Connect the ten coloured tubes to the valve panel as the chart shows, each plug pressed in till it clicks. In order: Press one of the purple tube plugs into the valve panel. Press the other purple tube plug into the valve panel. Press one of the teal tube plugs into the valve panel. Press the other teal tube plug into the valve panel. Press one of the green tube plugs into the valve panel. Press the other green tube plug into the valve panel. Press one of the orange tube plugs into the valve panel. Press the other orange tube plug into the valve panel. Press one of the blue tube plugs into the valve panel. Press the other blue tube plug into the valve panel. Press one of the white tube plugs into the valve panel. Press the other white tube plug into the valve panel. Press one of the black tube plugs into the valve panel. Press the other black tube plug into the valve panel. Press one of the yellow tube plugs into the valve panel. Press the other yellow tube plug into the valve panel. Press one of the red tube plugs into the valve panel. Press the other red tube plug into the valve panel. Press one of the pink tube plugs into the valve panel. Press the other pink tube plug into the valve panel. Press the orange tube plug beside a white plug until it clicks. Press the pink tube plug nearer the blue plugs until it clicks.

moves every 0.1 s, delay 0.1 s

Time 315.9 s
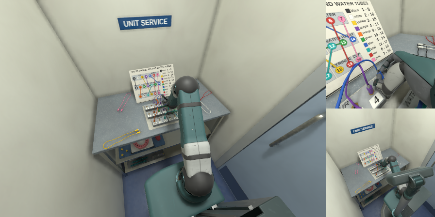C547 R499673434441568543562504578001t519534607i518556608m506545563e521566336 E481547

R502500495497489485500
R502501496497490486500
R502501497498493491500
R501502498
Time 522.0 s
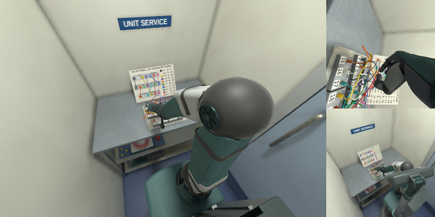C547 R485639372525574563408497540000t518535606i519557608m506543574e525532277 E481547

R482559503500497501500t500501500i500498499
R492551505t500504498i501494497m500500498
R496536504t500500499i500498499m501500500
R497518502t500504498i501496498m500500498
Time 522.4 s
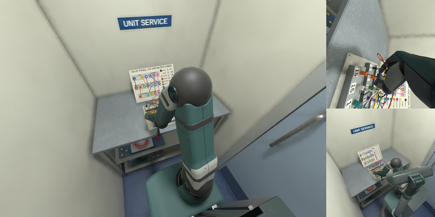C547 R479661373522574563407497536000t518538606i519554607m506543573e513539298 E481547

Rt500500501i500503501m500500501
hold
R500500499
Rt500493501i499507501
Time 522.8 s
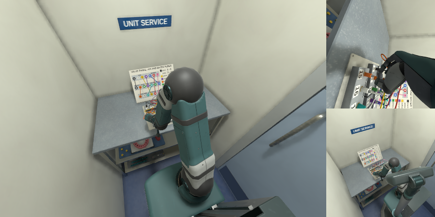C547 R478664373522574563407497536000t518539606i519555607m506543574e510541303 E481547

Rt499491501i498509501
hold
Rt500495500
hold
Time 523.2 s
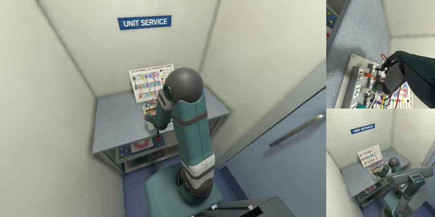C547 R478664373522574563407496536008t517530607i518564608m506543574e510541303 E481547

hold
R500501501
R501505502
R502510504500501500500
R502512504
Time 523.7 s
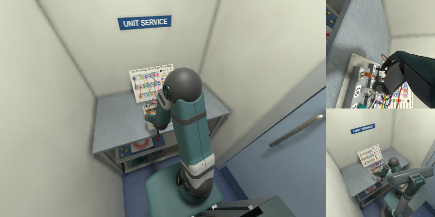C547 R479665374522574563407497537010t518529606i517564608m506543574e510542304 E481547

R502512504500501500500
R502512505500501500500
R503512506
R503511506500501500500
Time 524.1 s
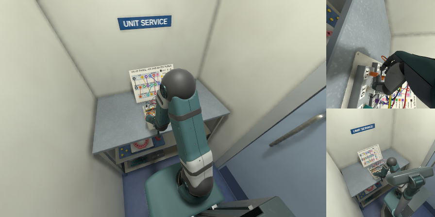C547 R479670376523574563408497538010t518529606i517564608m506543574e508545309 E481547

R502510505500501500500
R501506503
hold
hold
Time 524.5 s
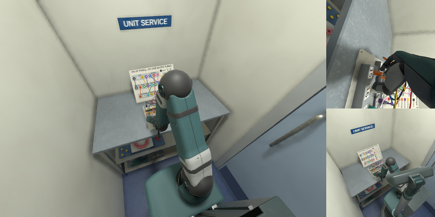C547 R480673378524574563408497539010t518529606i517564608m506543573e507548313 E481547

Rt500505500i501494500
hold
hold
Rt500499500i501494500
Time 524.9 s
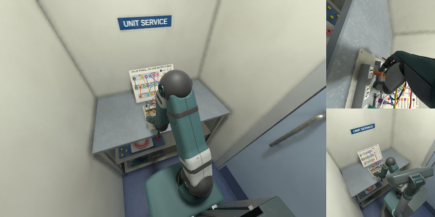C547 R480673378524574563408497539004t518532607i518560608m506543573e507548314 E481547

R500501500t500497500i501494500
Ri501494499
Rt500501499i500498498
Rt500505498i500496497m500500499
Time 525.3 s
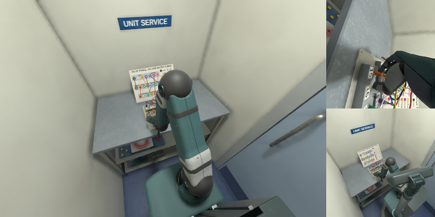C547 R480673378524574563408497539004t518530607i519555609m506543574e507548314 E481547

Rt501508497i501494496m500500497
hold
Rt500507497i501493496m500500497
Rm500500497
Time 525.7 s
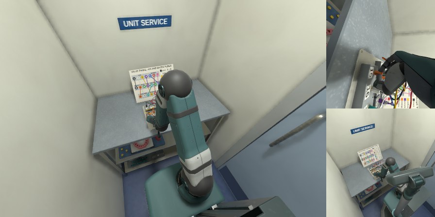C547 R480673378524574563408497539001t518533606i519556608m506543571e507548314 E481547

Ri501492496m500500497
Rm500500497
hold
R500500500502499499500t501511494i503487492m500500497
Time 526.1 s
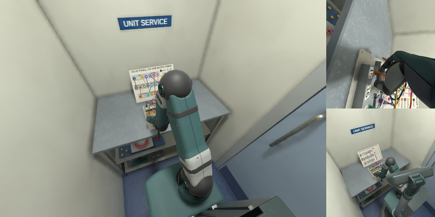C547 R480673377524574563408497539001t518534606i518556609m506544568e506548314 E481547

R500500500505496497500t502518489i504480486
R500501499505495496500t503521487i505478484m500500497
R500501499503497497500m500501498
R501503499t503521487i505477483m500501498
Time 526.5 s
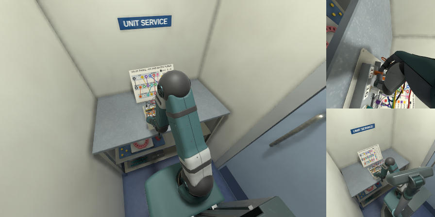C547 R480673377523570568406498534000t518535606i519556609m506544565e506549314 E481547

R501504499
R501506499t503521487
R502507499
R502508499
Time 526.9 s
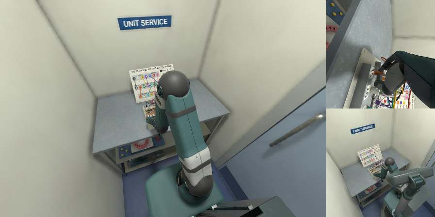C547 R480674378523569569406498534001t517535606i518556609m506545563e505550315 E481547

R502509499
R502509499
R502509499
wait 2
R501506499
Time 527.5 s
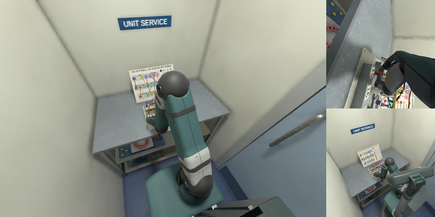C547 R480674378523569569406497534000t516535605i518557609m506545563e505550316 E481547

R501504500
R501502500
R500501500
R500500500
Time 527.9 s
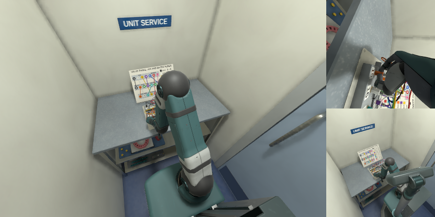C547 R480674377523569568406498534000t517535606i518556609m506545563e505549315 E481547

R500499500
hold
Rt504522486i506476481
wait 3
Ri506477482
Rt503516491i504483487m500500502
R501499500t501504498i501498494m500500506
Rt501495501i500508498m500501508
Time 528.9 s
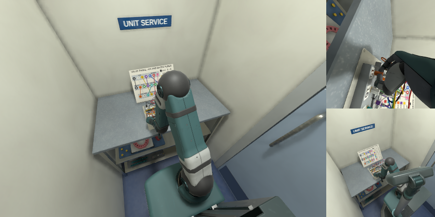C547 R480674377523569568406498534000t517535606i518556610m506545563e505549315 E481547

Rt500492502i499510498m500499509
Rt500491502i499510500
Rt500496500i499505500
Ri500501500m500500502
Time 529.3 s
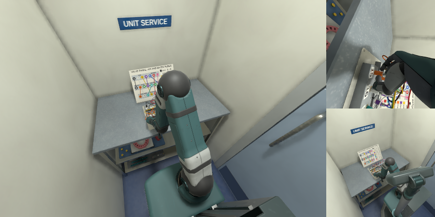C547 R480673377523569568406498534011t517528607i518565607m506544573e506549315 E481547

Rt500501499i500499500
Rm499500502
hold
Rm499501502
Rm500501502
R499499499
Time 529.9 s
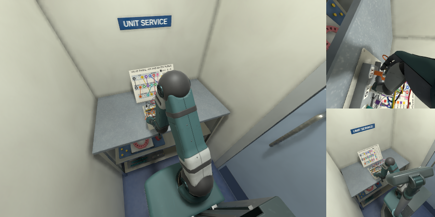C547 R480673377523569568406498534012t517528607i518566607m506543574e506549314 E481547

R497492493500499500500
R494483486500497500500
R493471482500496500500m500500499
R493461483500496500500
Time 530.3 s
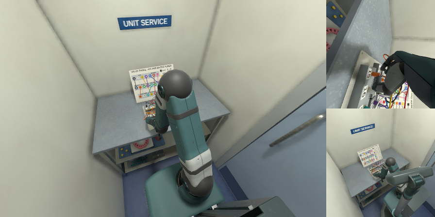C547 R479670374522569569405498532012t517528607i518566608m506544576e507546310 E481547

R496452490
R498445497
R500442501
R500443506499501500500
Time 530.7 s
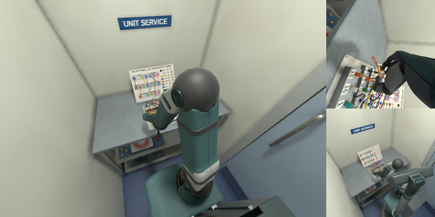C547 R477651370520569570404498529012t517528606i518566608m506544575e516535290 E481547

R498452521499502500500
R497466537499504500500
R496484549499505499500
R496497551499504499500
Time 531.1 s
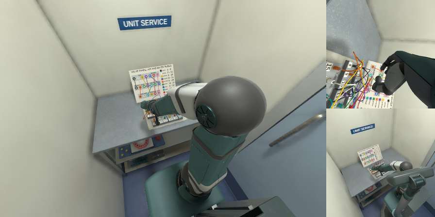C547 R476631378522570568405499532012t517528606i518566608m506544575e523532279 E481547

R497507539499503500500
R499511524500502500500
R500509510
hold
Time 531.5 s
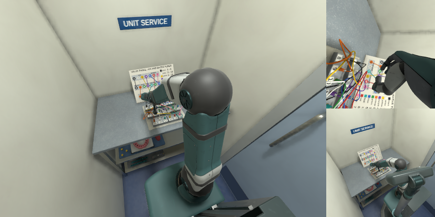C547 R475632393526571566407500536012t517528606i518566608m506544575e518535290 E481547

hold
hold
R506493506497506505500t500505500i500495500
R514487513494513510500
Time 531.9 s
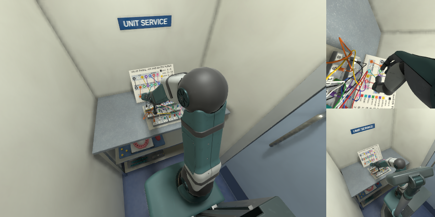C547 R475633394526571566407500536012t517528606i518566608m506544575e518536292 E481547

R524488522491521517500
R531493528489527523500i500495500
R535497532488531526500t500501500i501495500
R538498533489532527500t500497500i501495500
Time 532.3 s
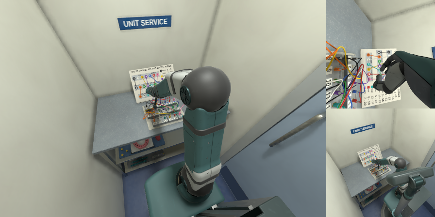C547 R483629402524584549422486561005t517533607i518561608m506543574e520536294 E481547

R540498533490533527500t500496500i501495500
R541499533492533528500i500495500
R541500532493533528500i500495500
R541500531493533528500t500502499i500498499
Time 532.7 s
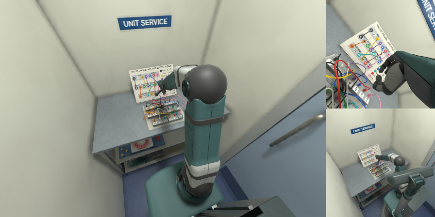C547 R497629414506596528467476591005t517530607i519555608m506543574e522539301 E481547

R542500531494533528500t501510496i502493495m500500498
R542502531496533528500t500505500i500498500m500501500
R542509531497533528500t500504501m500500501
R540519528497531526500t500502502m500500501
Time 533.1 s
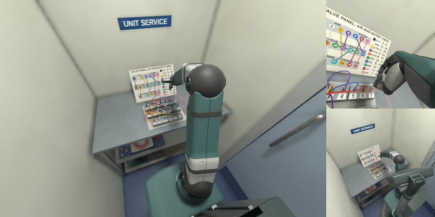C547 R512629427477595523522482596000t518536604i520550605m506544573e526543310 E481547

R529538520498522518500t500503501
R517554510500512510500t500504500
R508562503t500505500
R503560500t500505500
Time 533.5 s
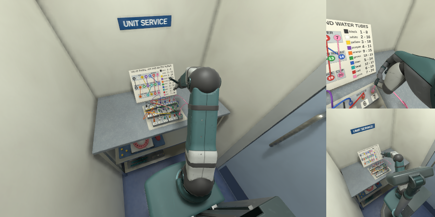C547 R523643436460587529555497584000t518538607i519551608m506543574e530551322 E481547

R501547500500500500500t501507495i502492495m500500499
R501532499t500504497i501495497m500500497
R501516499t500501498i500497498
Rt501505497i501494497m500500497
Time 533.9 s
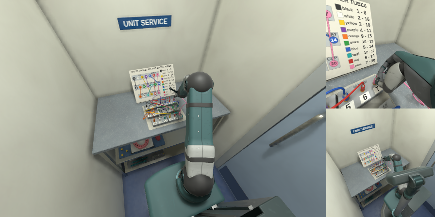C547 R524663436460587530556497583000t518540606i519551607m506543573e530559331 E481547

Rt502513492i503487491m500500497
Rt504521486i505481485m500500497
Rt504521485i505481485
Rt503517488i504485488
Rt501505495i501498495m500500502
Rt500493500i499511500m500499504
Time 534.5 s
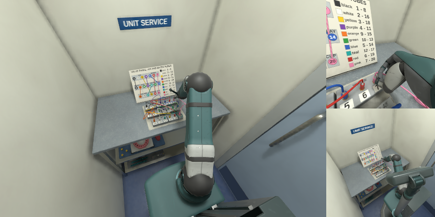C547 R524664436460587530556497583000t518540606i519550607m506544569e530560332 E481547

Rt500489502i498515501
Ri498516502m500500503
Rt500493501i498512501
Ri499508500m500501502
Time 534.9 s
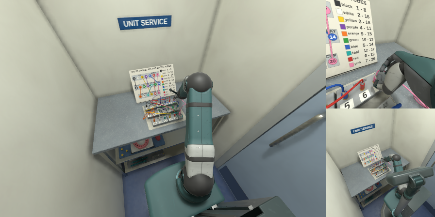C547 R524665436460587530555497583006t518532607i518563607m506543573e530560332 E481547

hold
R499504501i499502501
R498509502i500497501
R497512503i501495500
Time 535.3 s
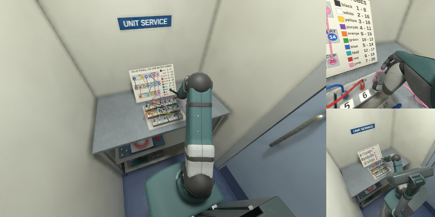C547 R524665436460587530555497583013t518529607i517570607m506544574e530560332 E481547

R497512503500499500500i501495500
R496512502
R496513502
R496512503
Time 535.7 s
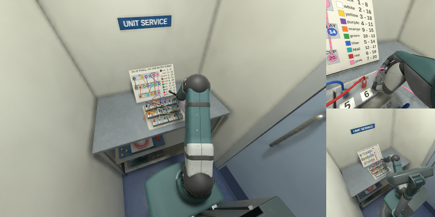C547 R522670437460587529555497584011t518529607i518565608m506544574e530564335 E481547

R497512503500499500500
R498508502
hold
hold
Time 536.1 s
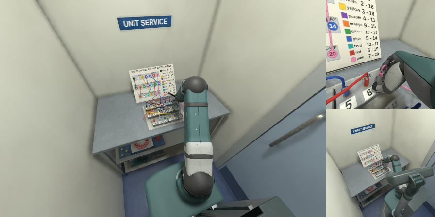C547 R521674438460587529554497584010t518529607i518565608m506544574e529567337 E481547

Rt500503500i500495500
R500501500
Ri501495500
Rt500503500i501494500
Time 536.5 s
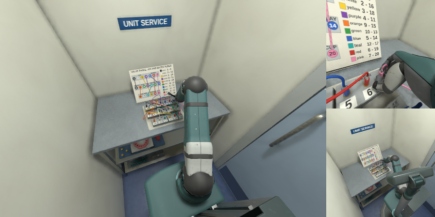C547 R521675438460587529554497584006t518531607i518561608m506544574e529567337 E481547

hold
Rt500503500i500500499
Rt500500499i500499499
Rt500501498i500496498m500500499
Rt500503497i501493497m500500497
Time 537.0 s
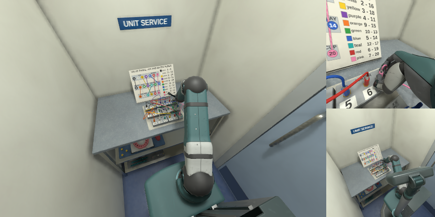C547 R521675438460587529554497584003t518534607i518559608m506544574e529567338 E481547

Rt500505497i501492496
Rt501505498m500500497
Ri502492497m500500497
Rm500500497
Rt500505498m500500497
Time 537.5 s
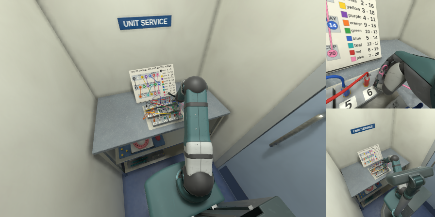C547 R521675438460587529554497584001t518534606i518557608m506544570e529567337 E481547

Rt500506497m500500497
Rt501509496i501489494m500500497
Rt502514493i502485491m500500497
R500500500t501510496i501489494m500500497
